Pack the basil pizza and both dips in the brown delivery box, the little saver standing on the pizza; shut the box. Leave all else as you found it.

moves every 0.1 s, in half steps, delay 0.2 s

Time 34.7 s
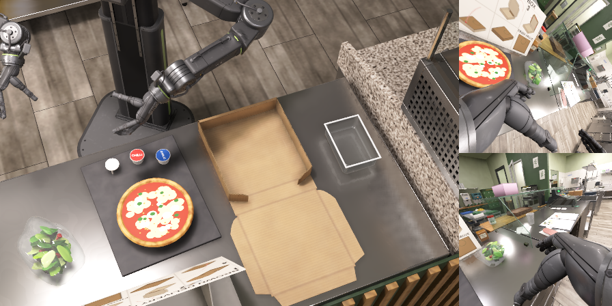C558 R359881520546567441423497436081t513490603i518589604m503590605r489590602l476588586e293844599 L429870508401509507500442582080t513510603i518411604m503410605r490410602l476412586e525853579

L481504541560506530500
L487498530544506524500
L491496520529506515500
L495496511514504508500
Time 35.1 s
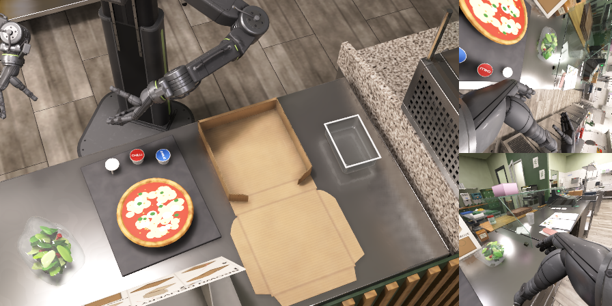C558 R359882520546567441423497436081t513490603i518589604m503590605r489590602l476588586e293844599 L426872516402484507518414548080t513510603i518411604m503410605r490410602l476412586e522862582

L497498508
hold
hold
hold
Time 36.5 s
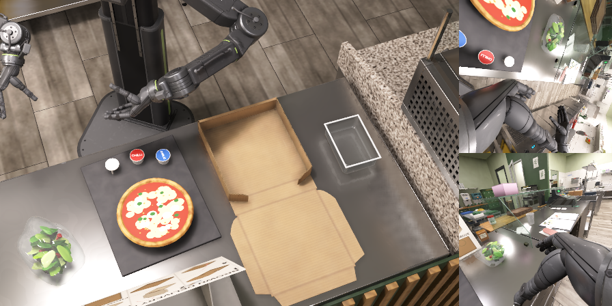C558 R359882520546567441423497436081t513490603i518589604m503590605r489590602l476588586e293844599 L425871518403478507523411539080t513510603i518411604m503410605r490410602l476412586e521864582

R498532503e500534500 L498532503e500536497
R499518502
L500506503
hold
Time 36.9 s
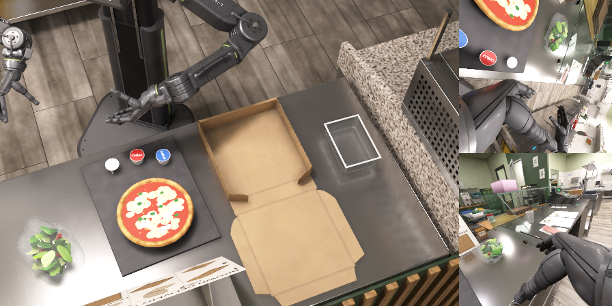C558 R359887520546567441423497436081t513490603i518589604m503590605r489590602l476588586e293849599 L425877518403478507523411539080t513510603i518411604m503410605r490410602l476412586e521870582

hold
hold
hold
E492500
E470499
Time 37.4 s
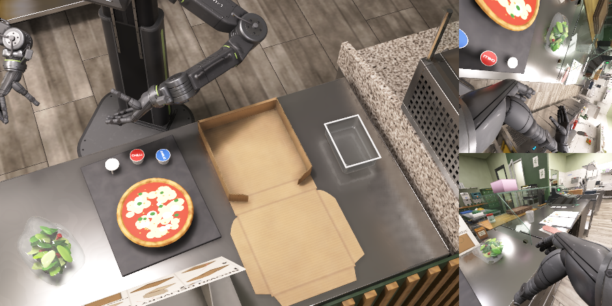C558 R359888520546567441423497436081t513490603i518589604m503590605r489590602l476588586e293850598 L425877518403478507523411539080t513510603i518411604m503410605r490410602l476412586e521871582

E438498
E405498
E380497
E368497
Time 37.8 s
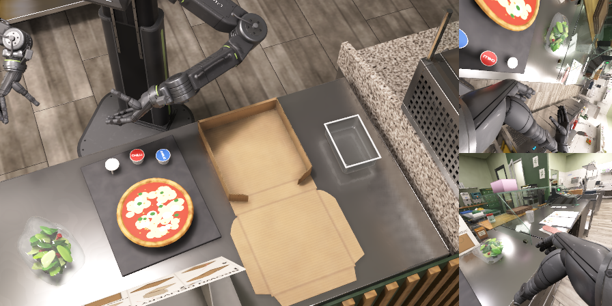C558 R359888520546567441423497436081t513490603i518589604m503590605r489590602l476588586e293850598 L425877518403478507523411539080t513510603i518411604m503410605r490410602l476412586e521871582

E371497
E389497
E420498
hold
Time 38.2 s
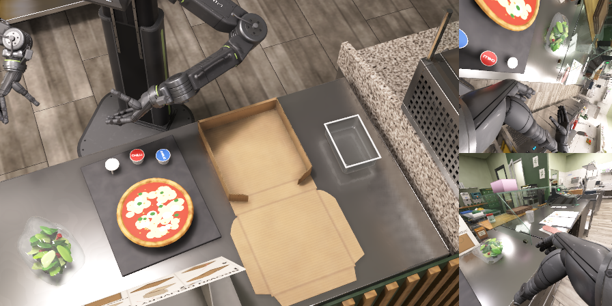C558 R359888520546567441423497436081t513490603i518589604m503590605r489590602l476588586e293850598 L425877518403478507523411539080t513510603i518411604m503410605r490410602l476412586e521871582

hold
hold
hold
hold
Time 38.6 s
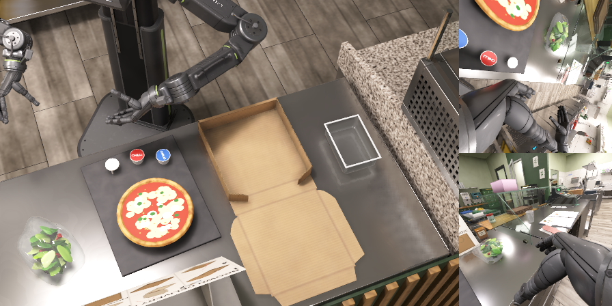C558 R359888520546567441423497436081t513490603i518589604m503590605r489590602l476588586e293850598 L425877518403478507523411539080t513510603i518411604m503410605r490410602l476412586e521871582

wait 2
B501501502
B504504509
B509508521
B514513534
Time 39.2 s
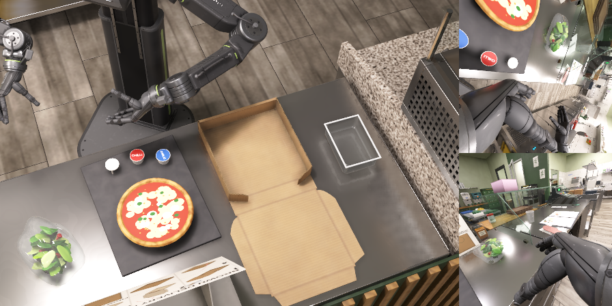C558 R360888519546566441423497436081t513490603i518589604m503590605r489590602l476588586e293850598 L426877518403478506523411539080t513510603i518411604m503410605r490410602l476412586e521871583

B518518545
R506500498 B522522554
B525525563
B527527569
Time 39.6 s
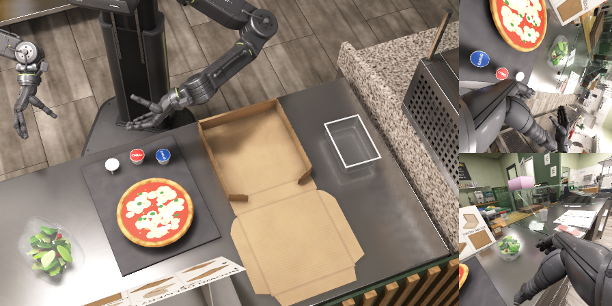C558 R378888506553566447431497428081t513490603i518589604m503590605r489590602l476588586e301850580 L443877511402478495518411541080t513510603i518411604m503410605r490410602l476412586e530871586

B528529573
B529531575
B530531575
B529529573
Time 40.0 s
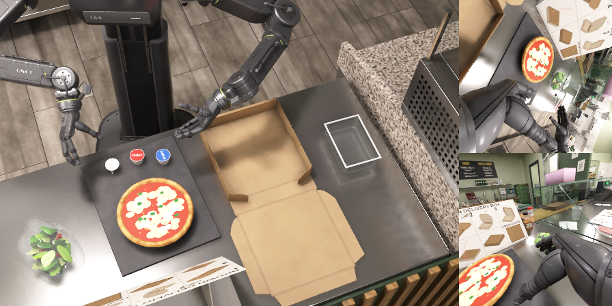C558 R416888487563567460448497414081t513490603i518589604m503590605r489590602l476588586e324850544 L479877506406478475509411544080t513510603i518411604m503410605r490410602l476412586e546871597

B527527568
B524525561
B521521553
B517517543
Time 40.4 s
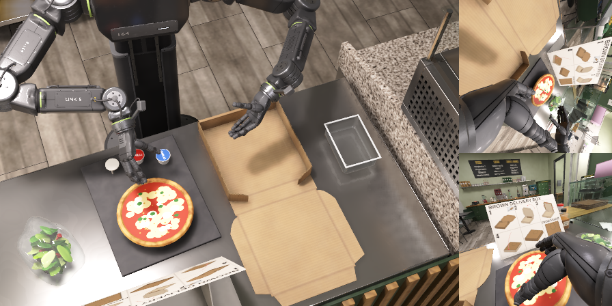C558 R458888475570567474468497405081t513490603i518589604m503590605r489590602l476588586e357850511 L516878508414478455499411545080t513510603i518411604m503410605r490410602l476412586e562871612

B513512531
B508507519
hold
hold
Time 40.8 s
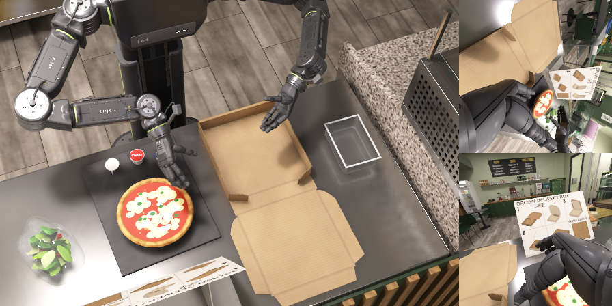C558 R482888474572567482479497402081t513490603i518589604m503590605r489590602l476588586e379850495 L535878513419478445494411545080t513510603i518411604m503410605r490410602l476412586e569871623

hold
hold
hold
hold
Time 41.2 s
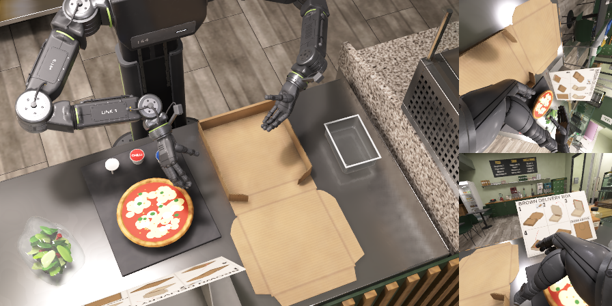C558 R482887474573566483480497402081t513490603i518589604m503590605r489590602l476588586e382850494 L535877513420478444493411545080t513510603i518411604m503410605r490410602l476412586e570871624

hold
hold
hold
Lt504497501i501497499m500499500
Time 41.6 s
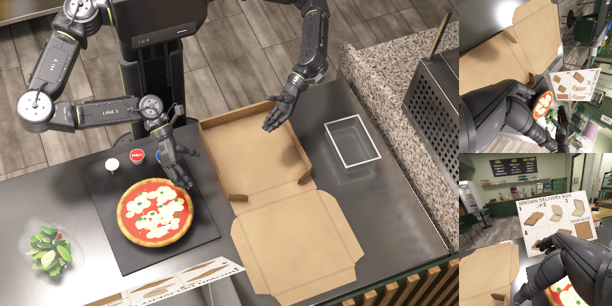C558 R483888474573567483480497402081t513490603i518589604m503590605r489590602l476588586e382850494 L535877513420478444494411545080t513510603i518411604m503410605r490410602l476412586e570871624

Lt524483502i503488495m500491499r499497499
Lt544455493i507476485m501476492r497486494l496496497
Lt543430475i509471477m501468486r494476487l490490492
Lt524435470i508479481m501472483r493472481l486486487
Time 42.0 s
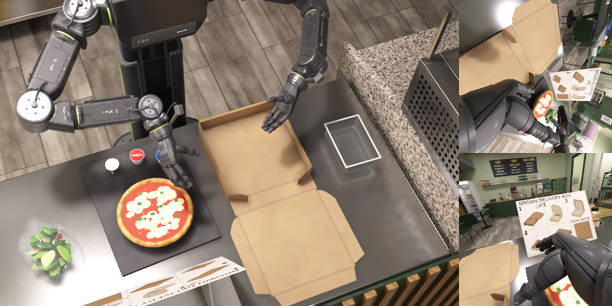C558 R482888474573567483480497402081t513490603i518589604m503590605r489590602l476588586e382850494 L535877513420478444493411545080t526502605i519405602m503405605r489408602l476412586e570871624

Lt503457477m501482485r494481484l488487486
Lt494481489i502494493m501490489r497489488l491492490
Lt494491496i501495494l495496494
Lt497495497m500497497
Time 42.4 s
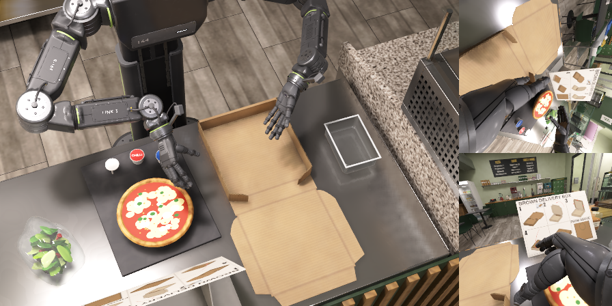C558 R482888474573567483480497402081t513490603i518589604m503590605r489590602l476588586e382850494 L535877513420478444493411545043t561433577i528382584m505372587r482379583l463399573e570871624

Rt504503501i501503499m500501500
Rt524517502i503513494m500509499r499504499
Rt545545493i507523486m501522493r497514494l496504497
Rt543570475i509527479m501532485r494524487l490510492
